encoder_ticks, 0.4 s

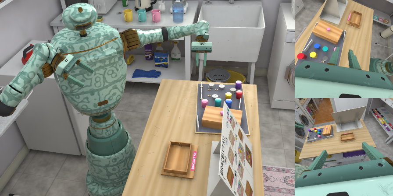R joints 88 44 -36 142 -127 103 8, 350 -98 1287, 53 65 -55, 80 -60 6, 110. L joints -49 54 79 106 -100 100 -77, 286 535 1111, 60 -40 -69, -53 -85 3, 28. Torso joints 361. Base. Camera 1511 -267 2013, -74 28 -61, 42 91 -8
3046,2544,1638,3660,599,3219,2140,110,1491,2660,2944,3257,915,3189,1169,28,361,0,0,2048

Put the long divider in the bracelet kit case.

3045,2544,1637,3661,598,3219,2141,110,1492,2670,2959,3225,865,3246,1111,28,362,0,0,2048
